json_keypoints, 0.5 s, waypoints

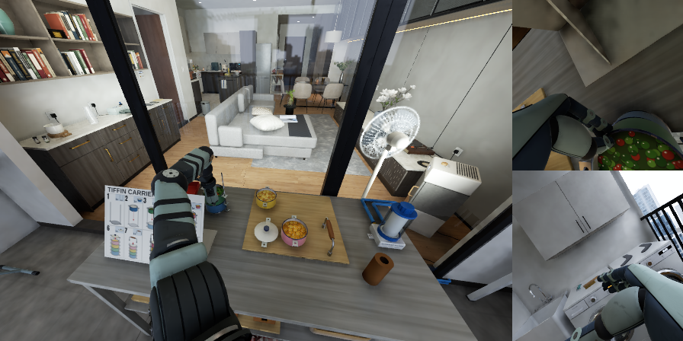R 301 -587 340, 98 20 -6, 21 -97 10, 81, tips 13 -10 103, 18 89 104, 3 90 105, -11 90 102. L 263 705 107, 29 51 -81, 24 78 58, 2, tips 12 -29 105, 20 -42 105, 5 -46 104, -9 -37 47. Base. Head 56 34. Camera 100 74 699, 46 69 -56, 83 -56 0
{"right": {"points": [183.4, -611.4, 347.7, 290.4, -538.3, 335.2, 311.1, -636.3, 344.8], "thumb": [12.5, -10.4, 103.3], "index": [17.8, 89.0, 104.3], "middle": [3.3, 89.6, 105.3], "ring": [-10.6, 89.9, 102.2]}, "left": {"points": [229.1, 643.3, 203.9, 266.1, 713.7, 113.3, 260.7, 696.3, 100.4], "thumb": [11.6, -28.7, 104.8], "index": [20.2, -41.8, 105.5], "middle": [5.1, -45.6, 104.4], "ring": [-8.7, -36.5, 47.2]}, "base": [0.0, 0.0, 0.000], "head": [0.982, 0.597]}

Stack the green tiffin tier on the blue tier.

{"right": {"points": [183.6, -611.6, 347.6, 290.5, -538.6, 335.1, 311.3, -636.5, 344.7]}, "left": {"points": [229.3, 644.2, 203.6, 268.6, 721.4, 118.3, 259.1, 690.8, 95.4], "thumb": [12.4, -21.1, 103.8], "index": [20.6, -57.2, 105.6], "middle": [5.1, -54.5, 104.4], "ring": [-8.7, -35.5, 51.2]}, "base": [0.5, -0.4, 0.000]}
